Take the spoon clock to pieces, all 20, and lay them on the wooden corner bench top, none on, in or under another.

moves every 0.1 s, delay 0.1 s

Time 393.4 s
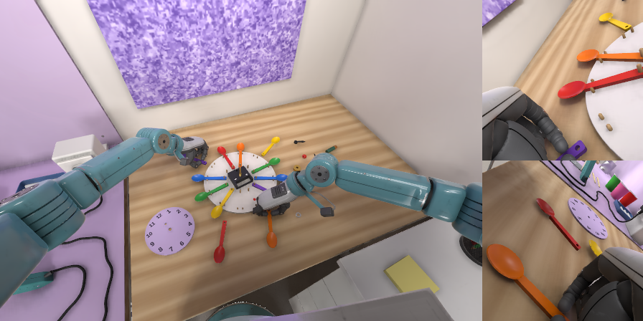C551 R518646315496600500400496492001t519534606i519556608m506545563e601580283 L463646366514599496454503411001t519466607i519445609m507455563e419577283 E491551

R500496500t500498500i500502500 L500497499t500502500i499498500
R500490500t500497500i500503500 L500491499t500503500i499497500
R500485500t499494501i499508500m500499504 L500485500t499505501i499492500m500501503
R501483504t499496500m500499506 L502482497500496500500t499504500i499492499m500501507
R502482512t499499500m500500507 L507481491499488499500t499501499m500502507e479492496
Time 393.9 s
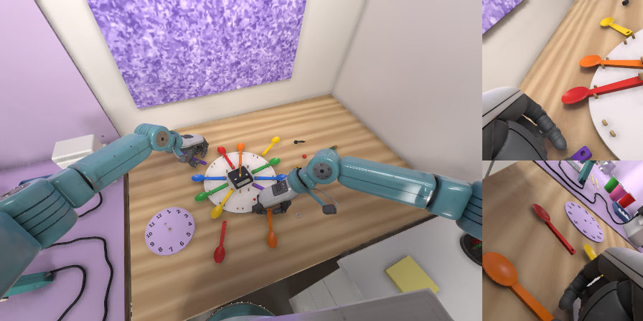C551 R518642315497600500400497492009t518529607i518562608m506544565e602579284 L463642365513599496454503411009t519471607i518439609m507456565e417576283 E491551

R503485524500501500500m500500506 L512486483499480499500t499499499m500500506e481500491
R506491537500502500500m500500505 L516493478499472499500m500500504e490513487
R507497547500503500500 L519498475500467498500
R507499552500503500500m500500502 L520499475500465498500m499500502
R503500553500503500500 L521499475501464498500
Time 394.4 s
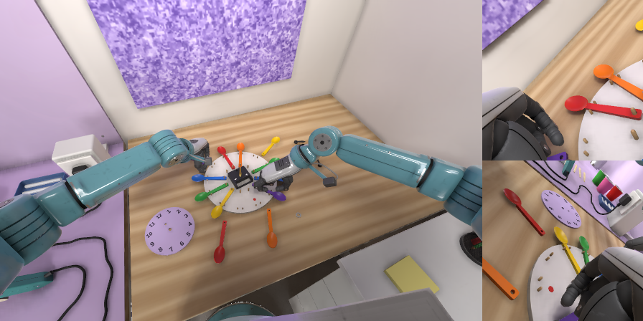C551 R521636332497600500400497496010t518529607i518565608m506543573e599576289 L470637355516599502497502400010t518471606i517435608m507457573e410580278 E491551

R496500553500503500500 L521500474501464498500
R484500548500504499500 L521500474501464498500e534519495
R469500539501504499500 L521501474500464499500e539515497
R458501528501504499500 L521501473500465499500
R454502519501504500500 L522502472501465499500
